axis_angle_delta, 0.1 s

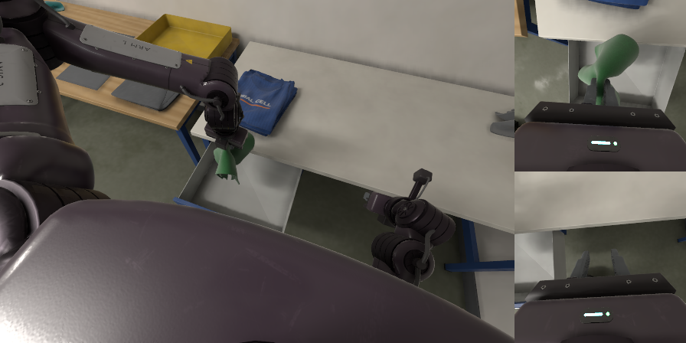R 413 -236 960, 55 0 -84, 0 -100 0, 40. L 439 240 970, 24 16 -96, 0 -99 -17, 12. Base. Head 20 62. Camera 114 24 1498, 44 16 -88, 34 -94 0

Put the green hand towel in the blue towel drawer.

right position: 0.0 0.0 0.0; rotation: 0.96 0.18 -0.21 0.1
left position: -1.0 2.7 -1.6; rotation: 0.72 0.63 0.30 1.7; gripper: 0.6
base: 0.0 0.0 0.0
